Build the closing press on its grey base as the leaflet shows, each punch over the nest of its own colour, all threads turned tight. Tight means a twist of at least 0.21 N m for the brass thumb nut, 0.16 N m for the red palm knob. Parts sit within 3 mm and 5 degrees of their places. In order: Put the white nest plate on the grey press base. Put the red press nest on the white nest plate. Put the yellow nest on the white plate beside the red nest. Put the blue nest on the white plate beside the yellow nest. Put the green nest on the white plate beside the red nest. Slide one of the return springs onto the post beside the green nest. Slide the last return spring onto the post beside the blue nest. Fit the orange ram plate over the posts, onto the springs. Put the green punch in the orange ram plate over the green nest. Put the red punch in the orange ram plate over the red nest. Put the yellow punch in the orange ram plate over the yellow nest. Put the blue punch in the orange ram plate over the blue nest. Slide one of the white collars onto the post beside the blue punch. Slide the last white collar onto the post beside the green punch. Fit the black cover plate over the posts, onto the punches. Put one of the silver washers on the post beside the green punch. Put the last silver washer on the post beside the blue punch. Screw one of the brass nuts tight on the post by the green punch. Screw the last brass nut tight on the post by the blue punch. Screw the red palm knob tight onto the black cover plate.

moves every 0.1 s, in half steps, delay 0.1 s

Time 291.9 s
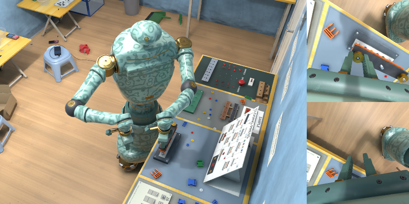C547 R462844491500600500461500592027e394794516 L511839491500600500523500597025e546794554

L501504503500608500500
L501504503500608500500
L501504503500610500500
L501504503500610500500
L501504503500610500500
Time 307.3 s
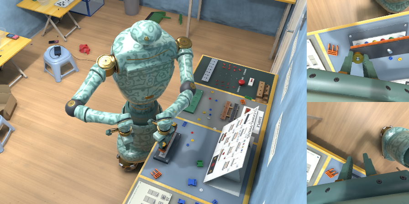C547 R462844491500600500461500592027e394794516 L511841491500600499580500560025e546796555

L501500503500604500500
L501502503500604500500e501502498
L501502503500606500500
L501502503500606500500
L501502503500602500500
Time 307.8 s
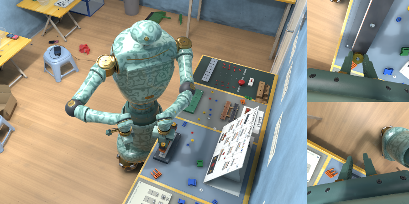C547 R462844491500600500461500592027e394794516 L511841491500600500594500466025e545797555

L501502503500604500500
L501502503500596500500
L501502503500560500500
L501502503500520500510
hold
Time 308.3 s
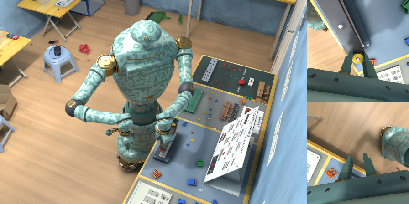C547 R462844491500600500461500592027e394794516 L511841491500600500545500411025e544798555

L501500503500500500500
L500498500
L498498499500492500500
L497498501500456500500
L499498502500416500500
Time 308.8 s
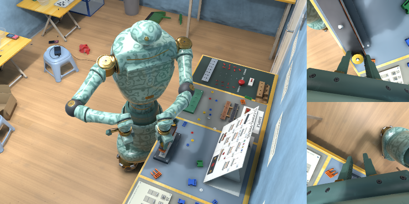C547 R462844491500600500461500592027e394794516 L511841491500600500551500414035e544798555

L502498501500398500500
L502498501500396500500
L499500502500398500500
L499500502500396500500
L499498502500394500500
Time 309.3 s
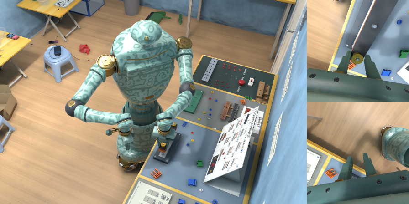C547 R462844491500600500461500592027e394794516 L511841491500600500600500491035e545798555

L499498502500398500500e508488497
L500498500501396498500
L500498500500396500500
L499500502500396500500
L499498502500396500500
